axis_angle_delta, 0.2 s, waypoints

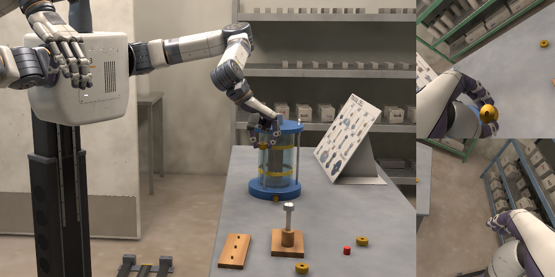R 496 -380 450, 0 0 -100, 100 0 0, 96, tips 15 -12 123, 21 106 124, 4 106 125, -13 107 122, -28 104 102. L 592 203 222, 1 -1 -100, -69 -72 0, 22, tips 15 -26 124, 24 -63 125, 7 -64 125, -10 -42 56, -22 -41 51. Base. Camera 1386 -1022 577, -61 76 -23, 78 63 0

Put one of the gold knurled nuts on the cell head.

right position: 0.0 0.0 0.0; thumb: 0.0 0.0 0.0
left position: -1.4 9.4 4.0; rotation: 0.00 0.02 1.00 35.3; gripper: 0.8; thumb: 0.1 -1.4 -0.4; index: -0.1 0.7 -0.2; middle: 0.0 0.6 -0.2; ring: 0.0 0.0 0.0; little: 0.1 0.1 0.1
base: 0.0 0.1 0.0
